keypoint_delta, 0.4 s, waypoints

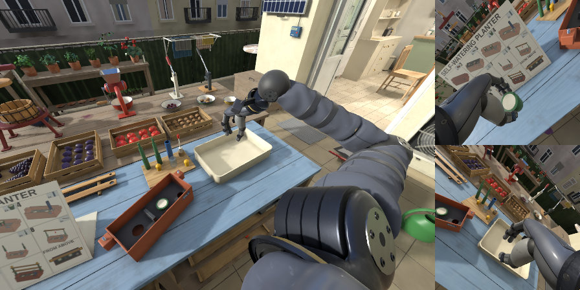R 55 343 459, 0 100 0, -64 0 76, 30, tips 15 24 125, 23 69 125, 6 69 125, -10 40 66, -22 39 59. L -566 521 5, 0 100 0, 36 0 -93, 42, tips 15 -16 124, 24 -73 125, 7 -74 125, -10 -41 57, -21 -40 52. Base. Head -46 40. Camera 681, 0 65 76, 100 0 0

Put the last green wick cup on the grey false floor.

R500500500503500496497500503t500500500m500500500r500500499l501500499 L570474567495501514505501487t502479496i499511498m500511497r500498498l500499499 B500500500
